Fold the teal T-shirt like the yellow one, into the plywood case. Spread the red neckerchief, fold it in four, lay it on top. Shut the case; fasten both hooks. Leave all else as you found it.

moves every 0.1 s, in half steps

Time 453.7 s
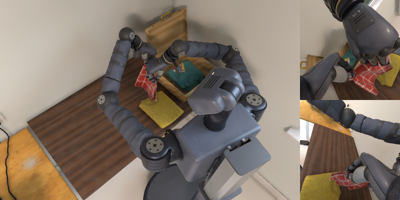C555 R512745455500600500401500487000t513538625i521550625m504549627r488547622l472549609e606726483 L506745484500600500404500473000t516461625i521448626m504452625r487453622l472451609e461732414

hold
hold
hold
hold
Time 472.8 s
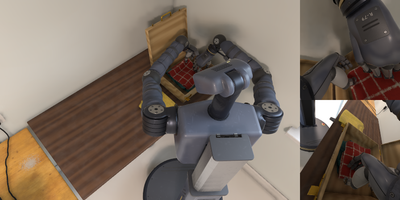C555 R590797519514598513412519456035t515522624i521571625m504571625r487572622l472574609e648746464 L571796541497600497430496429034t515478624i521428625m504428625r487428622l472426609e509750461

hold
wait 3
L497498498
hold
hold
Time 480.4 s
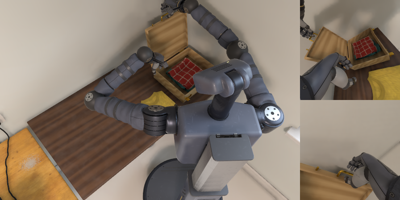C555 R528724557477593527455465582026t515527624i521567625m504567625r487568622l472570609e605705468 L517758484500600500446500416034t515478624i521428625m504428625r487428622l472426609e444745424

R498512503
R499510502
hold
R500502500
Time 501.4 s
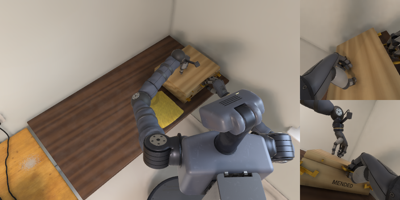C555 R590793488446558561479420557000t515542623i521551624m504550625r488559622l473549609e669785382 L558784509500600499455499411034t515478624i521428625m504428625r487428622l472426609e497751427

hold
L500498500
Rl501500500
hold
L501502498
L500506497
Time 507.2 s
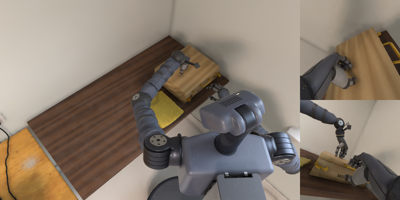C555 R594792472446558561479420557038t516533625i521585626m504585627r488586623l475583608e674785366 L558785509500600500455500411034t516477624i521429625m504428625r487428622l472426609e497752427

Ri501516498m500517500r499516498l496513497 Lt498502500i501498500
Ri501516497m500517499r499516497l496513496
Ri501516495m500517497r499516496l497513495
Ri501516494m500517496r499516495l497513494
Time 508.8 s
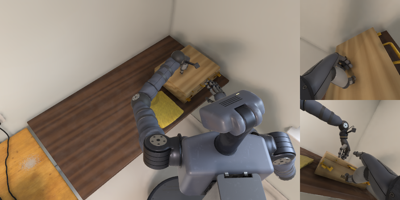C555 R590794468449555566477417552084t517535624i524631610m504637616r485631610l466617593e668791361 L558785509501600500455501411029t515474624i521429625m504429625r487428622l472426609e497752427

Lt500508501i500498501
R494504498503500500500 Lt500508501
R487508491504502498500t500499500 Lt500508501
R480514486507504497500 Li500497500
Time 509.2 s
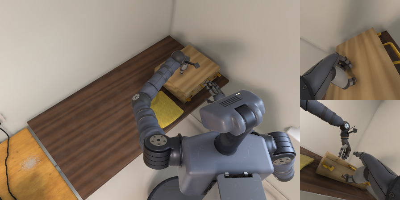C555 R589795467450555567477417550086t516533624i524631610m504637616r485631610l466617593e665792359 L558785509501600500455501411033t515478624i521430626m504429625r487428622l472426609e497752427

R475514487508502496500
R470516487509502494500 Lt499505501
R469516486508502496500 L497516500
R466516489507502497500 Li499497501
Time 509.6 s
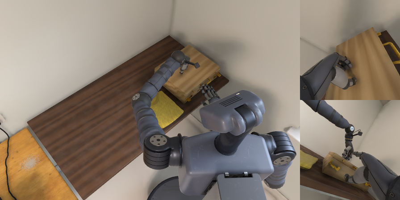C555 R583798464453552572475414545086t516533624i524631610m504637616r485631610l466617593e654797352 L558785509500600500455500411034t515478624i521429625m504429625r487428622l472426609e497751427

R465514490505502496500
R465512495504502498500
R463512497
R463512501 Li500497500
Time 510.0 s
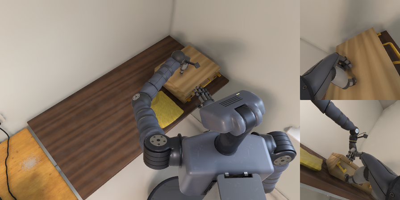C555 R576800462455550574474413543086t516533624i524631610m504637616r485631610l466617593e642800348 L558785509500600500455500411035t515479625i520429626m504429625r487428622l472426609e497751427

R462510505 Lt500504501
R466504513
R475502519 Li501499500
R481502521t500501500 Lt499503500
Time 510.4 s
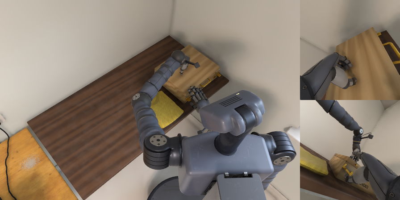C555 R568801464455550574474413543086t516533624i524631610m504637616r485631610l466617593e636801351 L558785509500600500455500411036t515479625i521427625m504429625r487428622l472426609e497751427

R485502519
R491500513 Li500501500
R495500507 Lt499502500
hold
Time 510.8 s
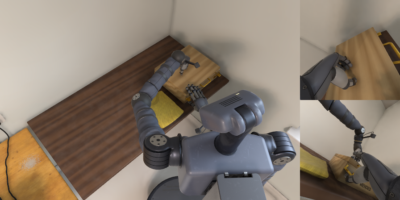C555 R566801467455550574474413543085t516533624i524631610m504637616r485631610l466617593e635802354 L558785509500600500455500411037t515479624i521427625m504429625r487428622l472426609e497751427

Rt500499500 Lt499501500i500502500
hold
R499500502
R499498502 Lt499500500i500503500
R497496500
R497494500
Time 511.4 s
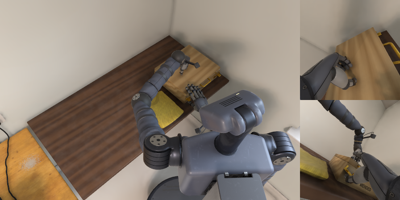C555 R566801467455550574474413543086t516533624i524631610m504637616r485631610l466617593e635802354 L558785509500600500455500411037t515480624i521427626m504429625r487428622l472426609e497751427

R496494502 Lt499499501i500503500
R496494502t499500500 Lt499498501i500504500
R497492500t494494500
R499490502
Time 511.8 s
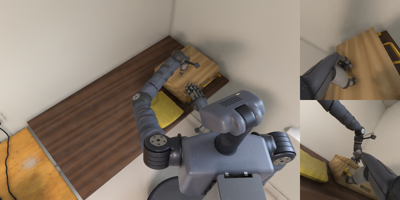C555 R565799467455550574474413543090t515529625i524631610m504637616r485631610l466617593e636802355 L558785509500600500455500411034t515478625i521431626m504429625r487428622l472426609e497751427

R499490502 Li500499500
R499490502 Li500498500
R500490503 Lt498499499
R503488502 Li500498500
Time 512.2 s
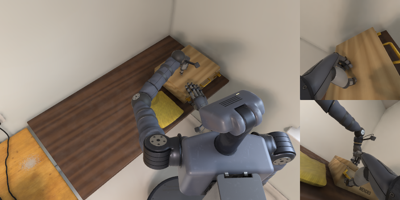C555 R565797467455550574474413543096t512521625i524631610m504637616r485631610l466617593e638801356 L558785509500600499455499411034t515478625i521430625m504429625r487428622l472426609e497751427

R503486502 L497516500i500498500
R503486502
R503488502
R505488503 Lt498498500i500497500
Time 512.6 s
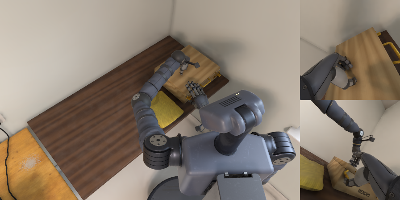C555 R565795467455550574474413543096t513520625i524631610m504637616r485631610l466617593e641801358 L558785509500600500455500411034t515478624i521430625m504429625r487428622l472426609e497751427

R505488506
R505490506
R505490506
R507490507
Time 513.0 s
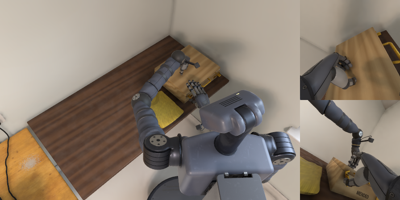C555 R566792467455550574474413543096t513520625i524631610m504637616r485631610l466617593e643800361 L558785509500600500455500411035t515478624i521428625m504429625r487428622l472426609e497751427

R507492507 Li500500501
R507492507 Lt498498500
R509494508
R509494508
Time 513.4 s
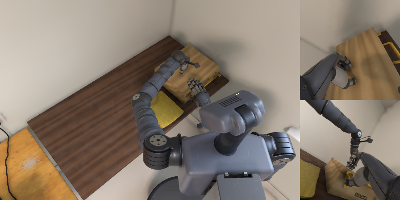C555 R567791468455550574474413543096t514521625i524631610m504637616r485631610l466617593e646800363 L558785509500600500455500411035t515478625i521428626m504429625r487428622l472426609e497751427

R507494507
R507496507
R507496507 Lt499497499
R507498507
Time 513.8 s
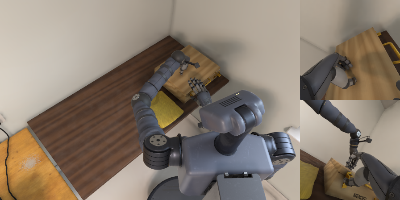C555 R567789469455550574474413543096t514521625i524631610m504637616r485631610l466617593e647799364 L558785509501600500455500411034t515478625i521428626m504429625r487428622l472426609e497751427

R507500507
R505500506 Li500500499
Lt500501500
L497516500t501502501
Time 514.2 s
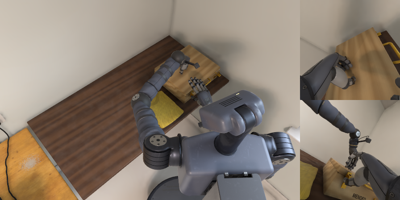C555 R568789469455550574474413543096t515521625i524631610m504637616r485631610l466617593e648799365 L558785509501600500455501411032t514475624i521428625m504429625r487428622l472426609e497752427

Li500500501
L498516499
R504500505 Lt501503501
R505500506 Lt501504501
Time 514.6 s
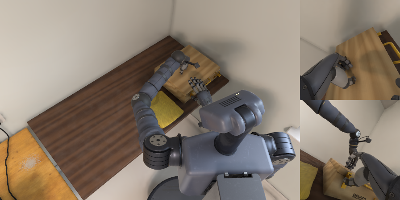C555 R568789470455550574474413543096t515521625i524631610m504637616r485631610l466617593e648799365 L558785509500600500455500411031t514475624i521429626m504429625r487428622l472426609e497751427

R507500507
R507500507 L498518499t501505501
R506500509
L498516499t502506501
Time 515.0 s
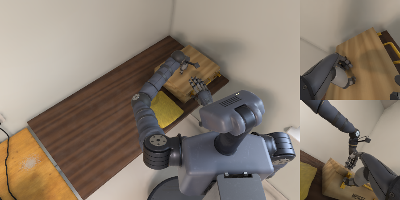C555 R569789470454550574474413543096t515522625i524631610m504637616r485631610l466617593e649798365 L558785509501600500455501411031t514475624i521429626m504429625r487428622l472426609e497752427

R504500508 Li500499500
R506500509 Lt502506501
Lt502506501
R507502507 Lt501506501
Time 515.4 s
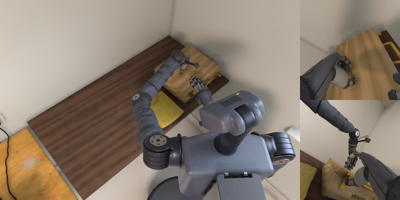C555 R569788470454550574474413543096t516522625i524631610m504637616r485631610l466617593e649798366 L558785509500600500455500411034t515477624i521428626m504429625r487428622l472426609e497751427

hold
Lt501506500
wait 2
R500504500
R495506494 Lt501503501
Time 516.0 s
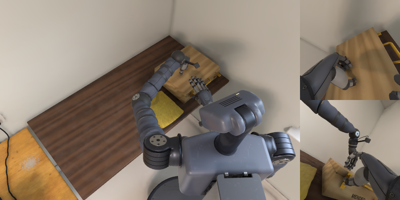C555 R568789470455550574474413543096t514523625i524631610m504637616r485631610l466617593e649798366 L558785509500600500455500411036t515480624i521429625m504429625r487428622l472426609e497751427

R495506489 Lt501502501
R498508489 Lt501501501
R505508486
R514506483t500499500
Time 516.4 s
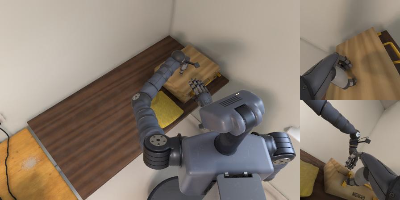C555 R569789467455550574474413543093t510526624i524631610m504637616r485631610l466617593e648799362 L558785509500600500455500411036t515480625i521429625m504429625r487428622l472426609e497751427

R524504480 Lt501500500
R529504479
R529506483
R522506489 Lt501499500
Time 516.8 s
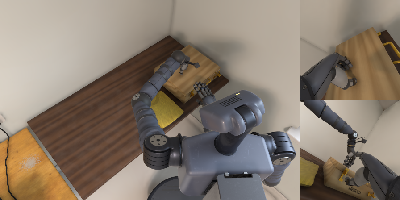C555 R575790462455550574474413543094t511525625i524631610m504637616r485631610l466617593e652798356 L558785509500600500455500411036t515480624i521429625m504429625r487428622l472426609e497751427

R522504496501500498500
R520506502
R523508509501500498500 Lt501498500
R527508514502502497500
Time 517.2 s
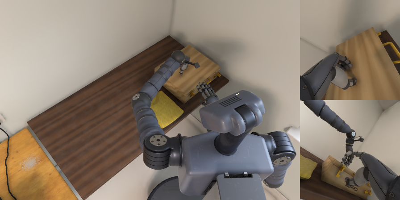C555 R580791463456550575473413542094t511525625i524631610m504637616r485631610l466617593e654797353 L558785509500600500455500411036t515479624i521428625m504429625r487428622l472426609e497751427

R531508519505502496500
R534508521505502496500
R536510525505502493500 Lt500497500
R539510527506502492500 Li500501499
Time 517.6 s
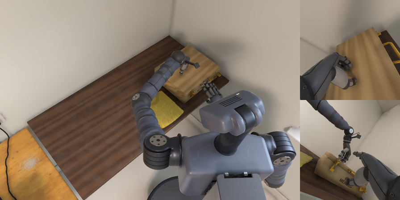C555 R588793468459548577470413538094t511525625i524631610m504637616r485631610l466617593e655797353 L558785509500600500455500411036t515479625i521428625m504429625r487428622l472426609e497751427

R540510530507504493500
R540508533507504493500e485506504 Lt500497500i500501500
R539510532506502495500e485506507 Lt501497500
R539510532506502495500e490504510 Lt501496500
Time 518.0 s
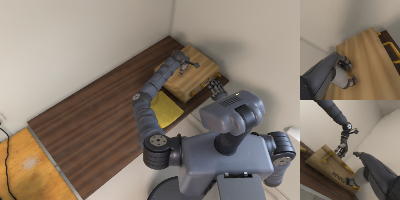C555 R597795474463546581466412534094t511525625i524631610m504637616r485631610l466617593e653798355 L558785509500600499455500411035t515479625i521429625m504429625r487428622l472426609e497751427

R536510532506504495500e491502513
R533510533506504495500e491502516 L499518502
R532508532506502495500e490504518 Li500499500
R532508532506502495500 L499516502
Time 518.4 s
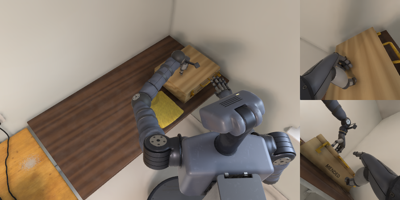C555 R604796481466543584463412530094t511525625i524631610m504637616r485631610l466617593e651798358 L558785509500600499455499411035t515478625i521429625m504429625r487428622l472426609e497751427

R530508533506502495500
R528508534507502493500
R526508535507502493500 Lt501495499
R528508537506504495500
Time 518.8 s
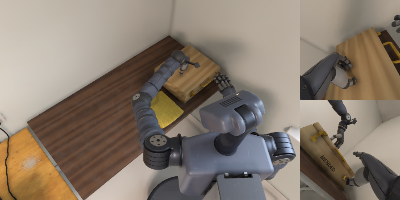C555 R611797488469539587459412526094t511525625i524631610m504637616r485631610l466617593e649799363 L558785509500600499455499411035t515478625i521429625m504429625r487428622l472426609e497751427

R526510535506504495500
R524508536506502495500 Li500499501
R521506536505502496500
R520508534502502497500
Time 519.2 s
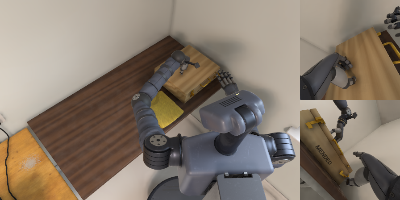C555 R616799496472536589457412522094t511525625i524631610m504637616r485631610l466617593e646798370 L558785509500600500455500411031t515475624i521430625m504429625r487428622l472426609e497751427

R519508533502500497500 Lt500498500
R517506531 Lt500499500i500497501
R515508530501502498500
R514508532 Lt500500501i500496500
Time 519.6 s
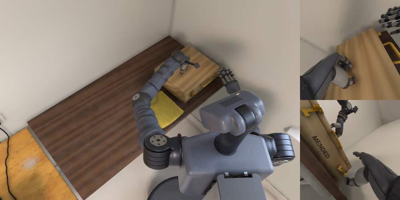C555 R620800502473535590456413521094t511525625i524631610m504637616r485631610l466617593e646797377 L558785509501600500455501411031t515475624i521430625m504429625r487428622l472426609e497752427

R510506534
R508506535 Lt500501500
R502506533 Lt499502500
R495504528 Lt499503500
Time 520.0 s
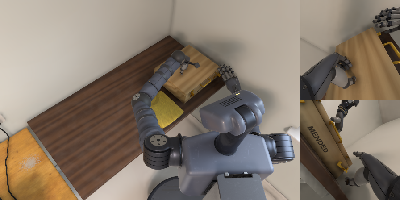C555 R621801509473535590456413521094t511525625i524631610m504637616r485631610l466617593e645795384 L558785509500600500455500411032t515475624i521428625m504429625r487428622l472426609e497751427

R488504524 Li500499501
R486502520 Lt499503501
R486502517 Li500500501
R486502517 Lt499504500
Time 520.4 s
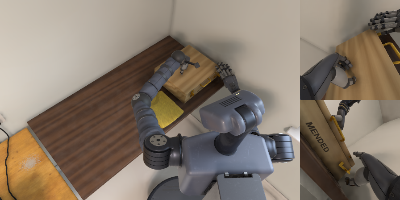C555 R618801513474536590456413521094t511525625i524631610m504637616r485631610l466617593e642794389 L558785509500600500455500411032t515476624i521428626m504429625r487428622l472426609e497751427

R489502512 Lt499504500i501499500
R495502507
hold
L497516498t499503501
Lt499504501
R497500500
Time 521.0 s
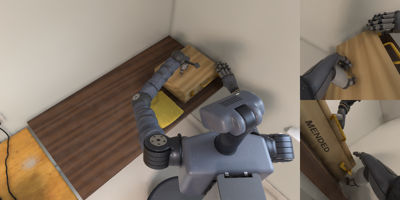C555 R617801515473536590456413521094t511525625i524631610m504637616r485631610l466617593e641793390 L558785509501600500455500411033t515476624i521428625m504429625r487428622l472426609e497752427

R496500499
R493498500499500502500 Li500500501
R491498499 Lt498505501i500501500
R491498499
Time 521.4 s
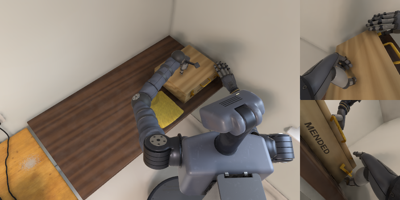C555 R615800514473536590456413522094t511525625i524631610m504637616r485631610l466617593e641794390 L558785509501600500455500411034t515477625i521428626m504429625r487428622l472426609e497751427

R493496500
R496494502 Lt499505500
R496496502
R499494502
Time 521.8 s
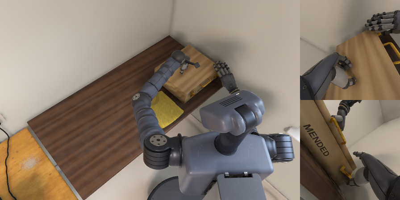C555 R614799514473536589456413522094t511524625i524631610m504637616r485631610l466617593e641794389 L558785509500600500455500411034t515478624i521429625m504429625r487428622l472426609e497751427

R500490503
R502488504
R500486503 Lt499504501i499500500
R500486500t499503500
